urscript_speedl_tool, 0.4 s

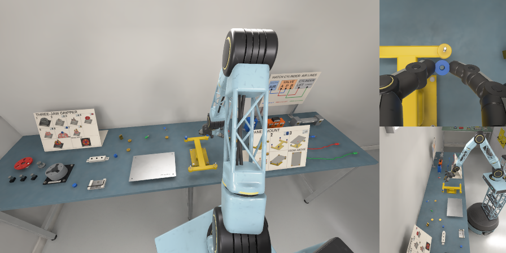R 134 778 774, -4 87 50, 100 0 7, 17, tips 0 -22 176, 30 106 170, 0 18 178, -30 107 170. Base. Camera 928, 0 68 74, 100 0 0

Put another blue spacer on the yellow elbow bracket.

speedl(in_tool([0.046, 0.010, 0.046, 0.00, 0.00, 0.00]), a=5)
rq_move(251)
set_thumb([0.000, 0.000, 0.000])
set_index([0.000, 0.000, 0.000])
set_middle([0.000, 0.000, 0.000])
set_ring([0.000, 0.000, 0.000])
set_base([0.000, 0.000, 0.000])
